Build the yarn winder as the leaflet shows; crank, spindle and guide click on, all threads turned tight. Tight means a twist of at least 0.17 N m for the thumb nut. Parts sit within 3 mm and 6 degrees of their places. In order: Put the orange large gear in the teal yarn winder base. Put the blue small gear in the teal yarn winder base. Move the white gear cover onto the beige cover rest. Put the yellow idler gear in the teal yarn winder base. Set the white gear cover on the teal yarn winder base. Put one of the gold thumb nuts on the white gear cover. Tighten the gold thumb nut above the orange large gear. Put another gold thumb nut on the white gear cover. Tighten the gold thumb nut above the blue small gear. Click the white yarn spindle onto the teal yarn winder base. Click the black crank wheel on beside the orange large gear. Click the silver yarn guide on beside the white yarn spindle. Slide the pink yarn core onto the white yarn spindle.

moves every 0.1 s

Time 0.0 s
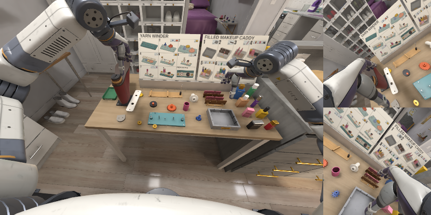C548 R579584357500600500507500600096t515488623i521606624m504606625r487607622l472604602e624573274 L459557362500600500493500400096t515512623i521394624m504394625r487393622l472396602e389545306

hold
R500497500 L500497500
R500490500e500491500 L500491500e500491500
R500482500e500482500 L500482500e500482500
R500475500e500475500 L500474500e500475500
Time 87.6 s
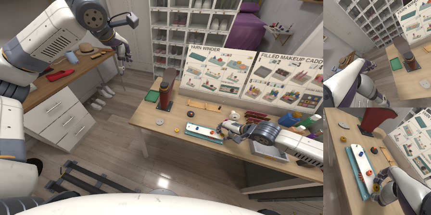C548 R584642323499600500469500595032t514523624i524570625m506571625r490541559l478540553e638566237 L459557362500600500493500400096t515512623i521394624m504394625r487393622l472396602e389545306

R499497501t501498500i500502500m501501500r500499507l501498504
R497488502500500499500l501500504
R489480504500498499500t500499500m500501500r500499503
R473477506500493500500r500500501l500500502
R457480508500489500500r500500501l500500501
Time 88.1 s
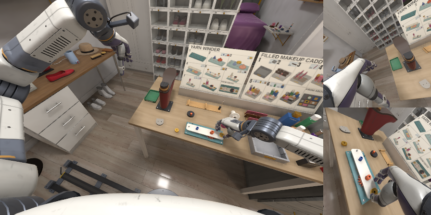C548 R580635325500600500466500594035t515522624i524572625m506572625r490540565l479539559e637567239 L459557362500600500493500400096t515512623i521394624m504394625r487393622l472396602e389545306

R447486511500487500500
R443491512500486500500
R441496512500485500500
R441500511500485500500
R442504511500486500500e473528544
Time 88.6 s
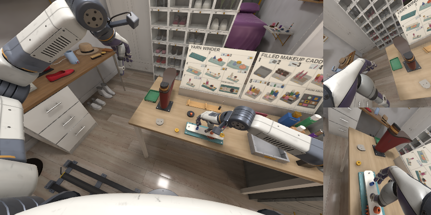C548 R555631330500600500446500584035t515522624i524572625m506572625r490540566l478539559e630582257 L459557362500600500493500400096t515512623i521394624m504394625r487393622l472396602e389545306

R443507511500486500500e471524543
R445511511500486500500
R449515510500487500500
R459519508500490500500
R470520505501493501500
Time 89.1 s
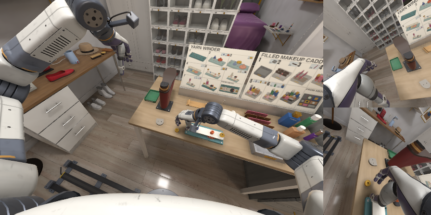C548 R528636335501600499428501570035t515522624i524572625m506572625r490540566l478539559e614593276 L459557362500600500493500400096t515512623i521394624m504394625r487393622l472396602e389545306

R483519503501496501500
R493515501
R498508501500499500500
hold
hold
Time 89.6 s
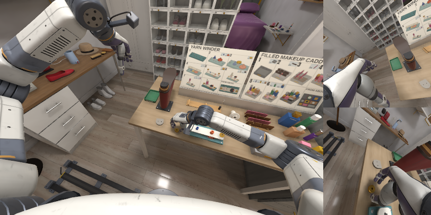C548 R522643336500600500424500565035t515522624i524572625m506572625r490540566l478539559e610596278 L459557362500600500493500400096t515512623i521394624m504394625r487393622l472396602e389545306

hold
R500507500
R500515500
R500518500
R500514500
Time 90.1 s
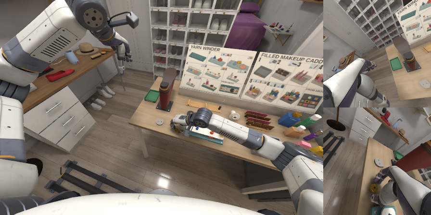C548 R522647336500600500424500565035t515522624i524572625m506572625r490540566l478539559e610598277 L459557362500600500493500400096t515512623i521394624m504394625r487393622l472396602e389545306

R500508500
hold
R500500500
Rt500505500i500496500m500495500
hold
Rt500505500i500496500m500495500
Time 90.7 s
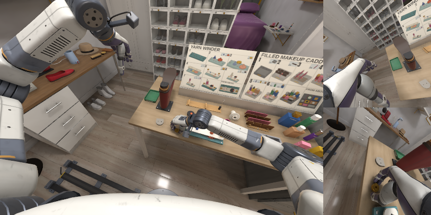C548 R522650336500600500424500565028t515525624i524569625m506568625r490540566l478539559e610599276 L459557362500600500493500400096t515512623i521394624m504394625r487393622l472396602e389545306

Rt500504500i500496500m500495500
Rt500504500i500496500m500495500
Rt500504500i500496500m500494500
Rt500499500i500496500m500499500
Rt500499500i500495500m500500499
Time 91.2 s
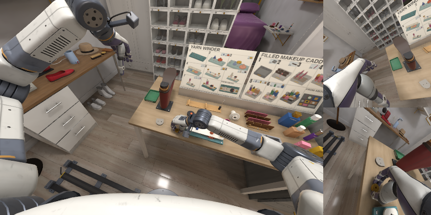C548 R522649336500600500424500565020t515528625i524563625m506564626r490540566l478539559e610599276 L459557362500600500493500400096t515512623i521394624m504394625r487393622l472396602e389545306

Ri500495500
Rt500507499i499500500m500496499
Rt501512497i499499499m500494499r500500497l501501498
Rt501508498i499500499m500496499
Rt501508498i499498499r500500497l501500497
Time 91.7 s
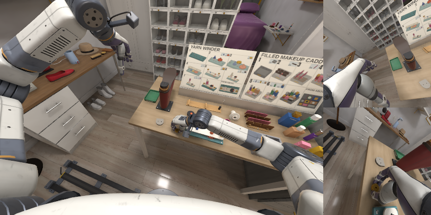C548 R522650336500600500424500565018t515529624i524563625m507563626r490540564l479540557e610599276 L459557362500600500493500400096t515512623i521394624m504394625r487393622l472396602e389545306

Rt500508498i499496499m499495498r500500497l500500498
Rl500500498
Rt500509498r500500497l500500498
Rm500495498l501501498
Rr500501497l501501498
R500496500m500494498r500501497l500501498
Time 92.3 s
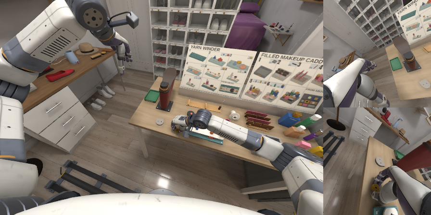C548 R522650336500600500424500565018t515529624i523562625m506562625r490540559l479541554e610599276 L459557362500600500493500400096t515512623i521394624m504394625r487393622l472396602e389545306

R501488500500499500500t500510498l500500498
R507477502500492500500r500501498l500501498
R516469503500482500500
R526469504500473500500t500511497i500495499r500501499l500501499
R532475504500467500500t500512496i499495498m500493497r500502499
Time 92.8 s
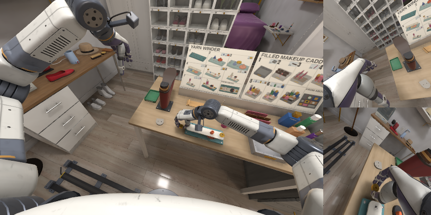C548 R529638337500600500410500543017t515530625i524562626m506562626r490542556l478542551e614590278 L459557362500600500493500400096t515512623i521394624m504394625r487393622l472396602e389545306

R531483504500466500500i499495498
R527491504499469500500t500511497
R520498503499476501500
R514504502499484500500
R508506501500492500500
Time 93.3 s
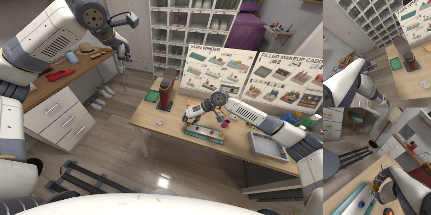C548 R539635339500600500400500503017t515530624i524562625m506562625r490543556l478542551e616586279 L459557362500600500493500400096t515512623i521394624m504394625r487393622l472396602e389545306

R503504500
R501502499500499500500
hold
R500500500
hold
R500501500
R501503500500500499500
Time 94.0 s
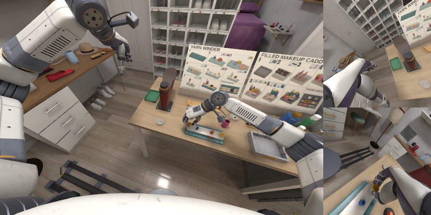C548 R540636339500600500400500502017t515530624i524562625m506562625r490543556l478542551e616586279 L459557362500600500493500400096t515512623i521394624m504394625r487393622l472396602e389545306

R501505500
R500505500
R500505500
R500505500
R500505500
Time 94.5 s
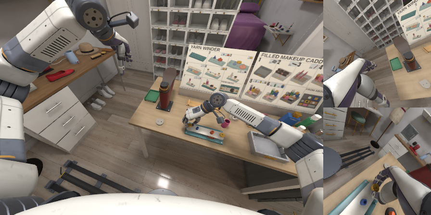C548 R540639339501600500400501502017t515530624i524562625m506562625r490543556l478542551e616587279 L459557362500600500493500400096t515512623i521394624m504394625r487393622l472396602e389545306

R500504500
R500504500
R500504500
R500503500
hold
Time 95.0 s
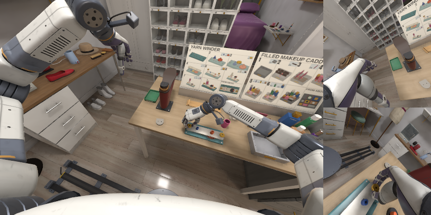C548 R540640339501600500400501502017t514529624i524562625m506562625r490543556l478542551e615588279 L459557362500600500493500400096t515512623i521394624m504394625r487393622l472396602e389545306

Rt500508498i500498500m500495498
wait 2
R501501500t501513496i499495498m500492497r499500501l500500501
R501501501500502501500t501518495i499493498m500490496
R501501501500512501500t501519494
R501501500500523500500i498493498m500490496r500500499e511496488
R500502500500536500500l501500499
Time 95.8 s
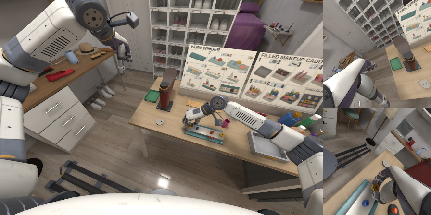C548 R540641339500600500401500516016t514530624i524562625m506562625r489543557l478542552e617587277 L459557362500600500493500400096t515512623i521394624m504394625r487393622l472396602e389545306

R500501500500545500500e511507477
R500501500500550500500e501528472
R500502500500553500500e489544473
R500502500500556500500t503518494i499492497m499489495
R501501500500558500500e474540491
